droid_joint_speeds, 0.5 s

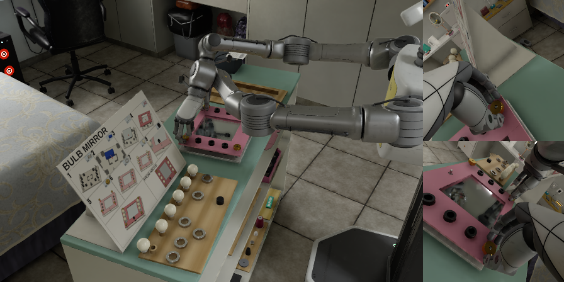R joints 76 24 -42 45 95 -86 -67, 780 -83 879, 1 1 -100, -12 99 1, 27, tips 15 29 134, 25 72 135, 6 73 135, -11 45 67. L joints 82 24 -77 64 63 -110 136, 770 147 879, 0 0 -100, -12 -99 0, 28, tips 15 -29 134, 25 -73 135, 7 -73 135, -11 -44 71. Torso joints 633. Base. Camera 242 1255 1740, 29 -76 -59, -93 -36 -1

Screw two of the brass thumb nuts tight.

[0.00, 0.00, 0.00, 0.00, 0.00, -0.01, 0.01, 0.80, 0.002, 0.007, 0.001, 0.000, -0.006, 0.001, 0.000, -0.010, 0.000, 0.001, -0.001, 0.005, 0.04, 0.02, -0.07, 0.01, 0.07, 0.04, 0.02, 0.80, 0.000, -0.005, 0.000, 0.000, 0.008, 0.000, 0.000, 0.009, 0.000, 0.000, 0.000, 0.000, -0.005, 0.000, 0.000, 0.000]
